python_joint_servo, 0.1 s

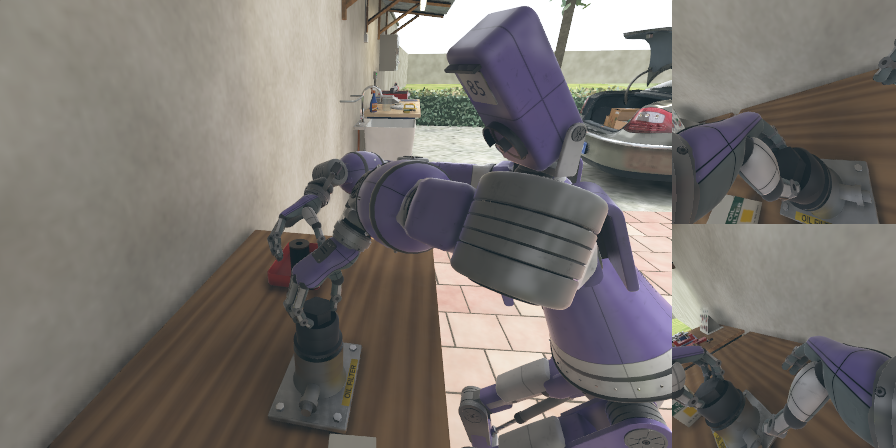R joints 114 19 -78 81 -73 45 -146, 536 153 1057, -44 61 -66, 82 58 0, 77, tips 15 1 124, 21 92 126, 4 93 125, -13 93 122. L joints 5 120 32 134 77 -84 107, 430 301 1035, -1 0 -100, -71 -70 1, 42, tips 16 -18 124, 21 -74 125, 4 -75 126, -13 -70 122. Torso joints 389. Base. Camera 211 748 1428, 34 -84 -42, -93 -37 -1
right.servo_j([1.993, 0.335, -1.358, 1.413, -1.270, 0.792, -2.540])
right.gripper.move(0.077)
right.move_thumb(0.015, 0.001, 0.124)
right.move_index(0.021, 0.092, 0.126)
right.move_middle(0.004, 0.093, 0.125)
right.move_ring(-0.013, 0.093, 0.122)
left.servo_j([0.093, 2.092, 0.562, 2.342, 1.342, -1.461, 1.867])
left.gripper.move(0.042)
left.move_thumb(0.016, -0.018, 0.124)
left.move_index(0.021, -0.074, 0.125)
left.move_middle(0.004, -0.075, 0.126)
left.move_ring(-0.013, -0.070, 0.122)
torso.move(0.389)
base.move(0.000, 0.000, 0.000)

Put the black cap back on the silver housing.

right.servo_j([1.997, 0.334, -1.357, 1.411, -1.269, 0.795, -2.540])
right.move_index(0.021, 0.093, 0.125)
left.servo_j([0.216, 1.818, 0.515, 2.367, 1.266, -1.326, 1.286])
left.gripper.move(0.027)
left.move_thumb(0.016, -0.041, 0.119)
left.move_index(0.020, -0.060, 0.122)
left.move_middle(0.006, -0.068, 0.123)
torso.move(0.388)
